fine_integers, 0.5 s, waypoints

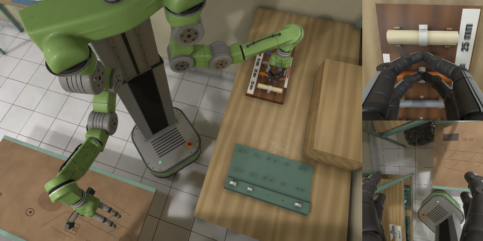R 420 -421 137, 30 -2 -95, -72 -66 -21, 126, tips 18 -74 147, 18 74 147, -18 74 147, -18 -74 147. L 268 571 67, 10 -12 -99, -77 -63 0, 0, tips 18 5 147, 18 -6 147, -18 -6 147, -18 6 147. Base. Camera 654 -120 1094, -38 16 -91, 52 85 -7
41993,-42103,13703,-27350,12508,-4337,12610,1842,-7387,14666,1842,7369,14672,-1842,7369,14672,-1842,-7368,14672,26795,57120,6706,27720,-13117,2231,0,1843,533,14651,1842,-637,14662,-1842,-590,14656,-1842,580,14672,0,0,0

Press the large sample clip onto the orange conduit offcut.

41966,-42165,13685,-27339,12507,-4327,12610,1842,-7381,14669,1842,7362,14675,-1842,7362,14675,-1842,-7362,14675,26741,57113,5588,27723,-13118,2229,0,1843,260,14523,1842,-85,14436,-1842,-37,14409,-1842,141,14447,16,10,3
